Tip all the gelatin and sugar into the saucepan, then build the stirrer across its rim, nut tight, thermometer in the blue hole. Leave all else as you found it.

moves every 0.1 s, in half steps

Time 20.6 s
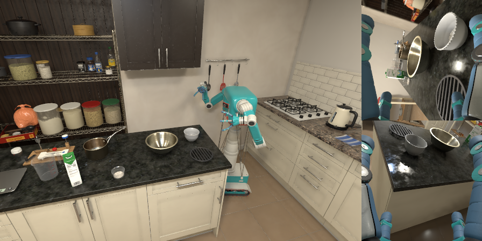C526 R555656726478523405412538530126t500427623i572500623m500572623r428500623e590710792 L587666583408520533539540583126t500573623i573500623m500427623r427500623e669715584

R500498500 L500498500
L500496500
Re507500500 L502490501e499496502
R503500499e513498499 L503484499e498490503
R503500499e520496499 L503480499e498484503
Re523494499 L501474498e498478503
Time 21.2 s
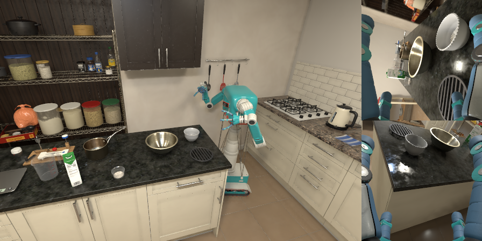C526 R555656726478523405412538530126t500427623i572500623m500572623r428500623e592709792 L587663583408520533539540583126t500573623i573500623m500427623r427500623e669713584

Re527492496 L500468500e497472501
Re531490497 L500464500e499468502
Re533486498 L502460501e499466502
Re536486498 L502458501e499464502
R500500500e536484498 L500458500e499462502
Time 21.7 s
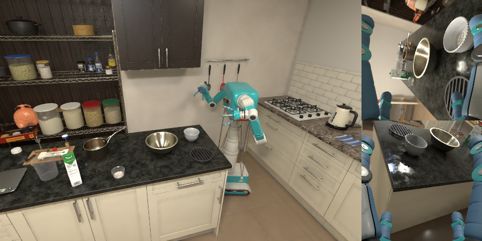C526 R555656726478523405412538530126t500427623i572500623m500572623r428500623e600706791 L587653583408520533539540583126t500573623i573500623m500427623r427500623e668703584

Re536482498 L500458500e499462502
Re534480497 L500458500e499462502
Re531480497 L502460501e499464502
Re528482498 L502464501e499468502
Re524484497 L501468498e499472502
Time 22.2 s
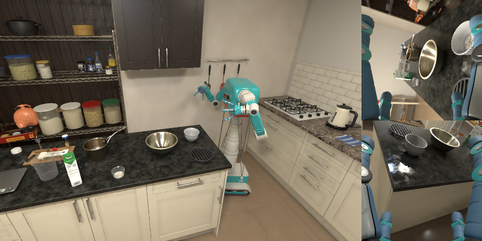C526 R555656726478523405412538530126t500427623i572500623m500572623r428500623e609701790 L587642583408520533539540583126t500573623i573500623m500427623r427500623e668693584

Re518484498 L501472498e499476502
R500496500e514488497 L500478500e499482502
Re508492498 L500484500e499488502
R502496501 Le500494500
hold
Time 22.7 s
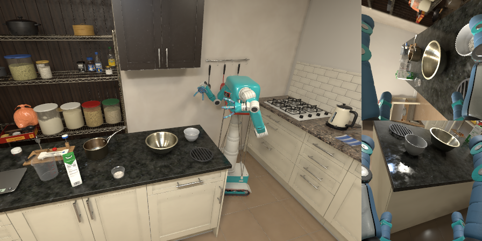C526 R555656726478523405412538530126t500427623i572500623m500572623r428500623e613698790 L587638583408520533539540583126t500573623i573500623m500427623r427500623e668688584

hold
R500496500502500501500
R497496501503500502500 L498494499501498498500
R494494501505502503500 L495488494502496494500
R484492501514506507500 L485478483505490486500
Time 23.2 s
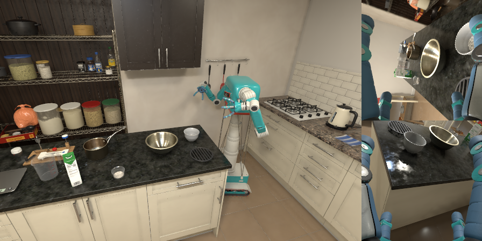C526 R554656727476526406412535532126t500427623i572500623m500572623r428500623e612697791 L586636581408523531538537584126t500573623i573500623m500427623r427500623e668687582

R474490502524510511500 L473468472509484477500
R466486503532512517500 L463460462513478467500
R461484505539514522500 L456452455513474463500
R461484505540516523500 L452446453513472460500
R464484507540516523500 L452446453514470459500
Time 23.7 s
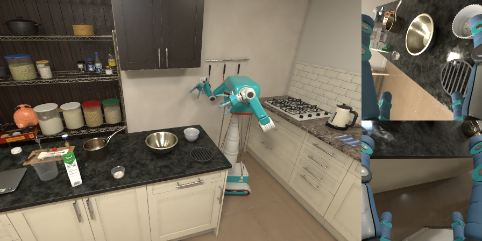C526 R543653728458549423414504550126t500427623i572500623m500572623r428500623e599687796 L574625569415551515527515595126t500573623i573500623m500427623r427500623e663659561

R473484511540516523500 L452448453514470459500
R481484514541516521500 L454448457512470462500
R489484517541516521500 L462454474508470467500
R493486517539516522500 L473464494505470475500
R495488514534514518500 L490478522499470484500
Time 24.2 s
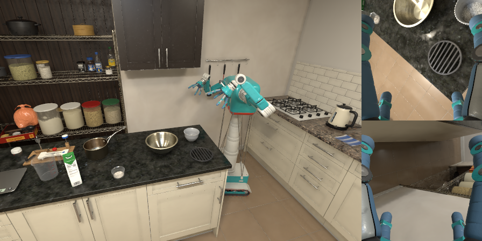C526 R538651733437562453425466557126t500427623i572500623m500572623r428500623e588674801 L564614562433575499501501600126t500573623i573500623m500427623r427500623e652626553

R497490512527510514500 L502490547490470493500
R498492506518506510500 L509498562486468500500
R499494504508504506500 L513500570486468503500
R501496503503502502500 L513502570486470503500
L512502567487472501500
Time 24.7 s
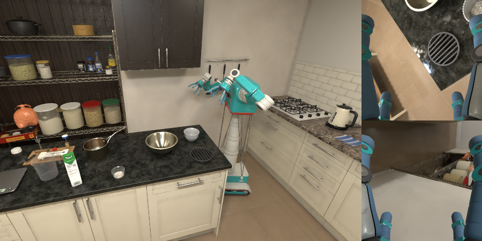C526 R537650734431562464430455556126t500427623i572500623m500572623r428500623e584669801 L567614579439573470472515595126t500573623i573500623m500427623r427500623e647614554

L511502558489474502500
L509500547492478502500
L506500531494486501500
L504500515
L504498505500498500500
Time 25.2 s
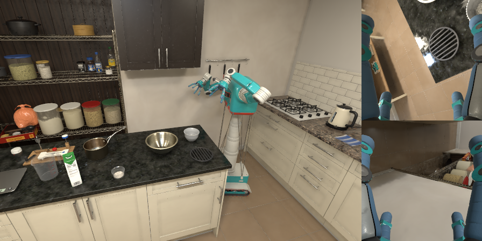C526 R537650734431563464430455556126t500427623i572500623m500572623r428500623e584669801 L568615588443570457458520589126t500573623i573500623m500427623r427500623e641602558

hold
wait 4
R503496499 L503496499
hold
hold
hold
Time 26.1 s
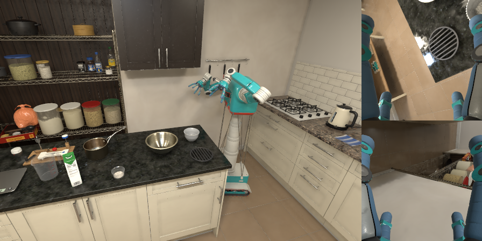C526 R537649734431563464430455556126t500427623i572500623m500572623r428500623e584669801 L568614588443570457458520589126t500573623i573500623m500427623r427500623e641602558

B499500498
B497500493
R503496499 B493500484
B489500475
L506496502 B486499467
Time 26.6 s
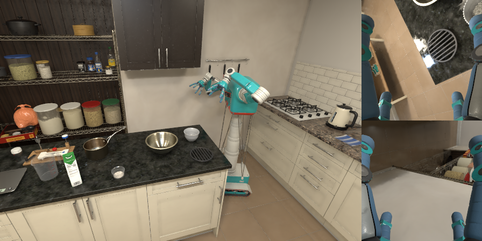C526 R541649738430563466432455558126t500427623i572500623m500572623r428500623e591669803 L567615591442571459461520590126t500573623i573500623m500427623r427500623e639602558

R504496501 B483499460
R501498503 B480498451
L497498501 B477498442
B474497432
B471497422
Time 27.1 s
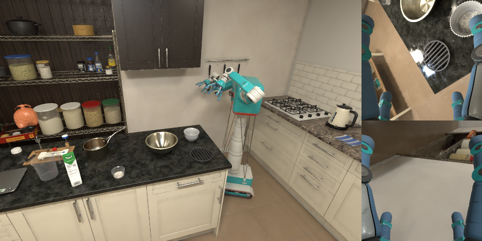C526 R559649751426563476441455567126t500427623i572500623m500572623r428500623e617669808 L563614602437570468475520595126t500573623i573500623m500427623r427500623e630601559

R503498499 L502498501500502500500 B469496411
R502498501 B467496401
L499496502 B466496395
R502498501 B466495391
B465494390
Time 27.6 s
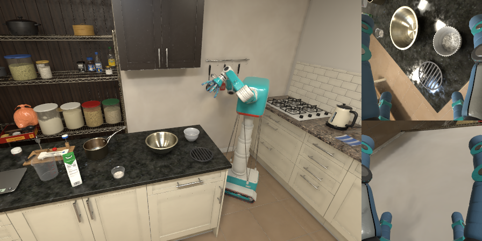C526 R593649769422562496460455580126t500427623i572500623m500572623r428500623e664669810 L559614623430570486500520598126t500573623i573500623m500427623r427500623e612601565

B464494388
B463493388
B463492389
L500500500 B464490391
B464489391
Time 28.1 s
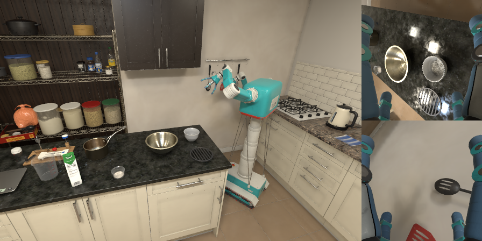C526 R635649779424562519486455588126t500427623i572500623m500572623r428500623e715669797 L559614651429570507529520593126t500573623i573500623m500427623r427500623e592601580

B464489393
B465488397
L499498497 B467486402
B469485406
B471484411
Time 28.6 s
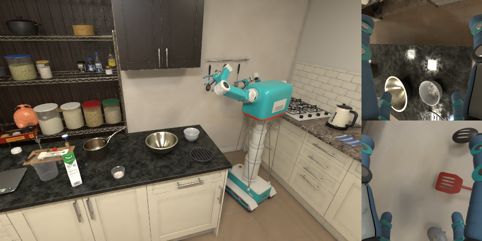C526 R672649778432562539509455589126t500427623i572500623m500572623r428500623e754669775 L565614675434570525553520582126t500573623i573500623m500427623r427500623e578601597

B473483417
B476482425
R497498501 L498498499 B479481432
B482480439
B485479446
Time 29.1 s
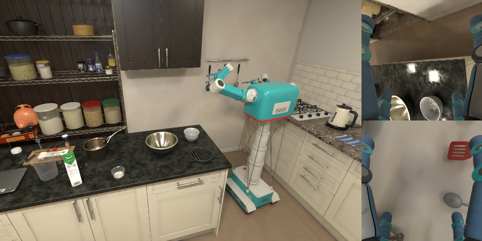C526 R694649773439562549524455586126t500427623i572500623m500572623r428500623e774669757 L572614688439570536566520573126t500573623i573500623m500427623r427500623e572601609

B489478456
L500498500
B494477482
R497498501 L498498499500498500500 B492476490
B490477486
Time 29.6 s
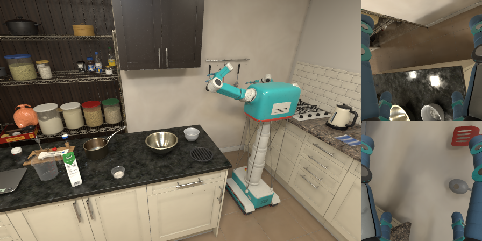C526 R702650772442563552529455585126t500427623i572500623m500572623r428500623e781669750 L574615694441571539569520569126t500573623i573500623m500427623r427500623e570602615

L504496491500500500500 B486477479
B483477472
B480478464
B477479457
B474479452
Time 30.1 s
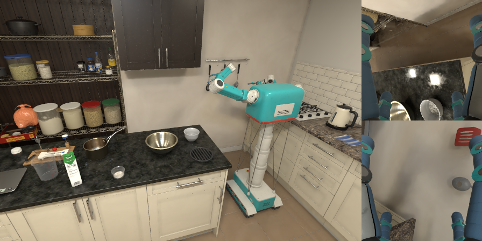C526 R707650763444563554530455584126t500427623i572500623m500572623r428500623e785669739 L578615688442571540571521568126t500573623i573500623m500427623r427500623e572601609

R503496495 B470479449
L501496498 B466479446
B463479444
B461479442
B458480439
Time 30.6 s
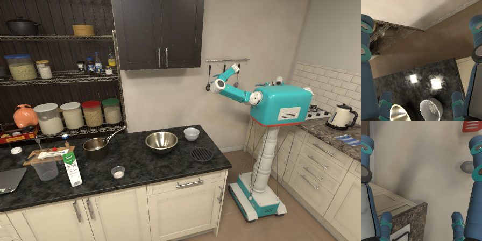C526 R722649744449563559539455581126t500427623i572500623m500572623r428500623e798669713 L587614682446571545577521560126t500573623i573500623m500427623r427500623e573601604

B455480436
B453480433
B451481432
B448481430
R501498498 B446481428
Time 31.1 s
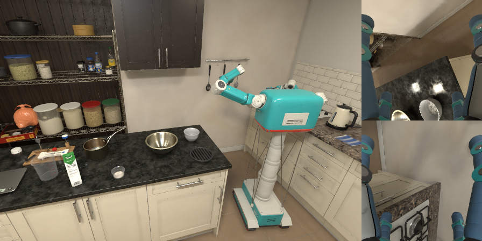C526 R742649715458563566550455574126t500427623i572500623m500572623r428500623e812669674 L598614673453571553585521549126t500573623i573500623m500427623r427500623e574601598

B444482426
B443482424
L500498500 B441483422
B439484419
B437484419
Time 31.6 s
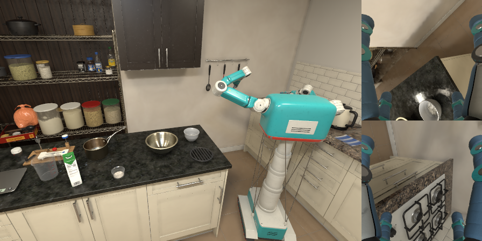C526 R760649676470563572562455564126t500427623i572500623m500572623r428500623e822669623 L611614660463571560592521533126t500573623i573500623m500427623r427500623e574601591

B435485418
B433485416
B432486415
B431486414
L500498500 B429487413
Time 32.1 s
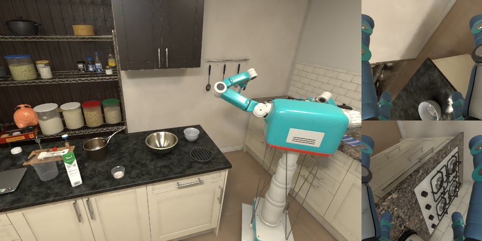C526 R772649629486562577574455550126t500427623i572500623m500572623r428500623e821669564 L623614643476571566597521513126t500573623i573500623m500427623r427500623e572601583

B428488413
B427488413
B426489413
B425489411
B425490411
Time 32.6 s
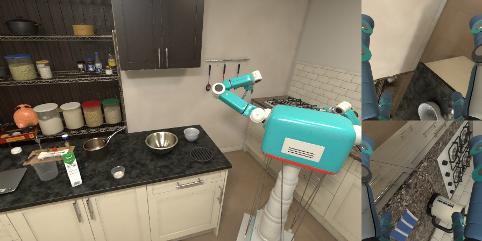C526 R773649577502562578583455533126t500427623i572500623m500572623r428500623e808669503 L631614623491571570598521492126t500573623i573500623m500427623r427500623e569601575

B425490411
B425491411
B424492412
B424492413
B426492414
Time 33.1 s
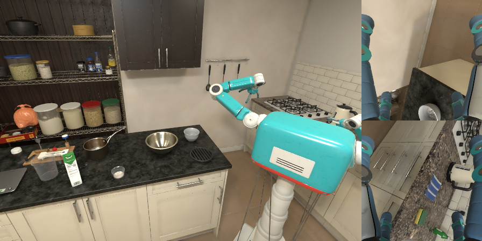C526 R764649525519562576588455514126t500427623i572500623m500572623r428500623e782669446 L635614601506571570594521471126t500573623i573500623m500427623r427500623e564601568

B426492414
B426493413
B427494415
B429493418
B430494418
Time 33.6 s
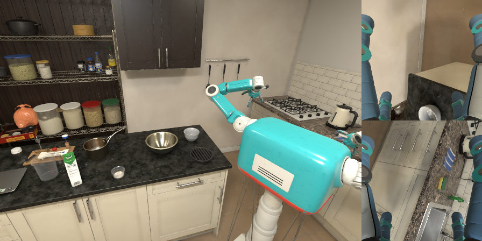C526 R745649480534562570589455496126t500427623i572500623m500572623r428500623e747669399 L634614580520571568586520453126t500573623i573500623m500427623r427500623e558601562

B431494418
B433495421
B436494424
B438494425
B441495426
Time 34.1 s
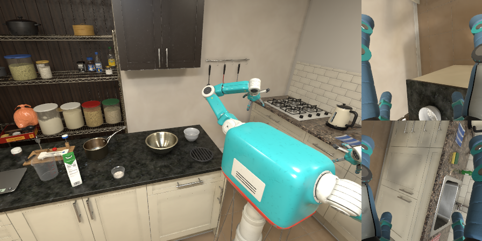C526 R721649443546562563587455480126t500427623i572500623m500572623r428500623e708669363 L630614562532571563576521438126t500573623i573500623m500427623r427500623e552601558

B444495428
B447495430
B450495432
R502498501 L500498500 B454495435
B458495437
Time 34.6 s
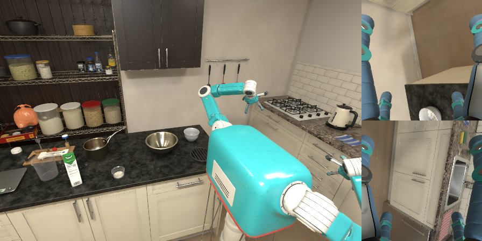C526 R698649419554562556584455469126t500427623i572500623m500572623r428500623e672669340 L624614549540571558567521429126t500573623i573500623m500427623r427500623e546601555

B461496440
B464496443
B467495447
R499498502 L499498502 B471495450
B475495451
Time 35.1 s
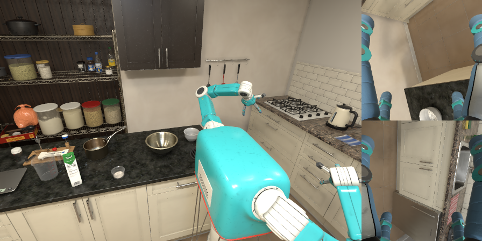C526 R677649402560562550580455459126t500427623i572500623m500572623r428500623e645669327 L618614539547571553558520421126t500573623i573500623m500427623r427500623e542601554

L502498501 B479495454
B482495460
R502498501 B486494467
B490494472
B493493479
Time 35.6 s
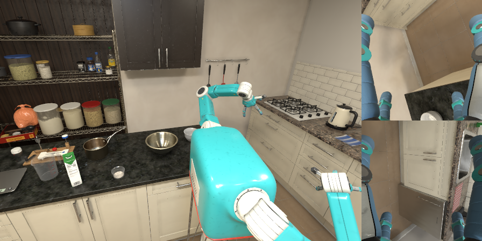C526 R667649392564562545576455453126t500427623i572500623m500572623r428500623e629669320 L619614534551571549552520417126t500573623i573500623m500427623r427500623e544601555

R502498501 L500498500
L496498502
R499498502
hold
hold
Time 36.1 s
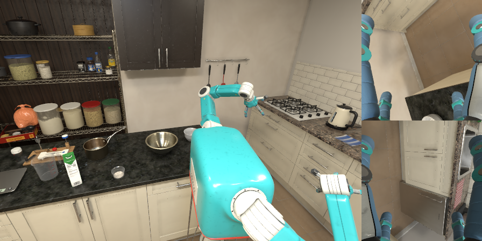C526 R666649390565563543575455451126t500427623i572500623m500572623r428500623e626669319 L621614532552571548550520416126t500573623i573500623m500427623r427500623e546602555

hold
hold
hold
hold
hold
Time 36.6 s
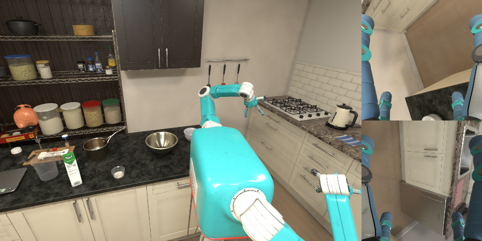C526 R666649390565563543575455451126t500427623i572500623m500572623r428500623e626669318 L621614532552571548550520416126t500573623i573500623m500427623r427500623e546602555

B500500500
B495500500
B485500500
B473500500
B460501494
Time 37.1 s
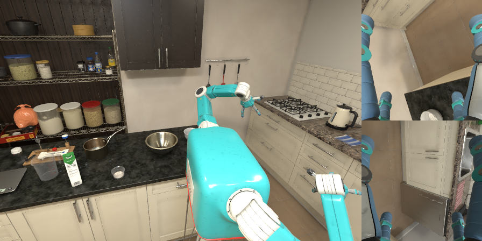C526 R662650390564563544576456452126t500427623i572500623m500572623r428500623e620669319 L616615533551571549551521416126t500573623i573500623m500427623r427500623e537602554

B451502493
B445502493
B442502493
B443502494
B448502495
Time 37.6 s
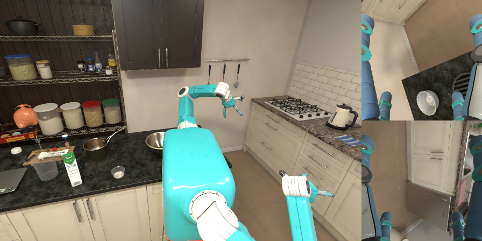C526 R629649387565563543575455452126t500427623i572500623m500572623r428500623e589669316 L583614529552571548550520416126t500573623i573500623m500427623r427500623e508602552

B456502496
B468502497
B481502498
B493502503
B499503511
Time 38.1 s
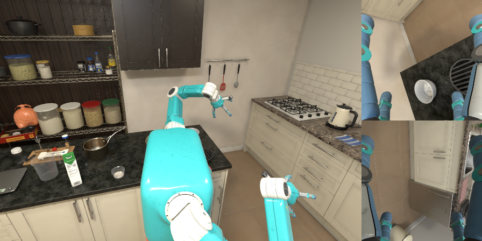C526 R614649384565562543575455451126t500427623i572500623m500572623r428500623e574669314 L570614527552571548550520416126t500573623i573500623m500427623r427500623e495602550

B500503524
R494496501 L493496500 B500503538
B501504548
L496498502 B501506556
R505500503 B501506564
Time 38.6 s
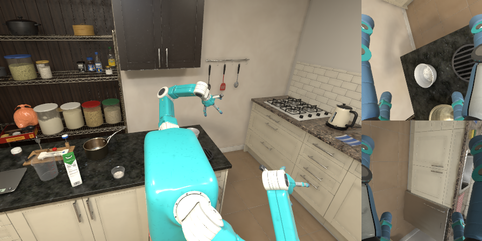C526 R615649397560562550580455460126t500427623i572500623m500572623r428500623e586669324 L555614534546571554559520422126t500573623i573500623m500427623r427500623e475602548

B501506570
B501509571
R499498502 B500511571
B500512573
B500515571
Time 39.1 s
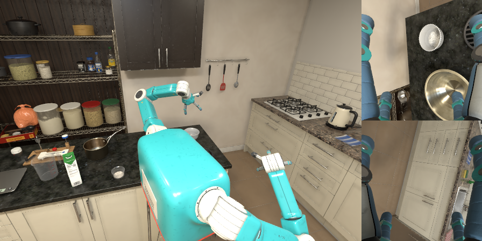C526 R615649431542563566588455486126t500427623i572500623m500572623r428500623e607669350 L516614544528571565580520443126t500573623i573500623m500427623r427500623e438602534

L498498499 B500517565
B500519559
B501520555
R500498500 B502522546
B503523535
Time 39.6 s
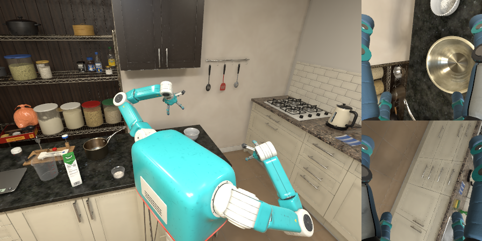C526 R607649454528562573589455505126t500427623i572500623m500572623r428500623e617669373 L487614542514571569590520461126t500573623i573500623m500427623r427500623e413602517

L502498501 B504524522
R501498498 L503498502 B504525508
hold
L499496497
hold
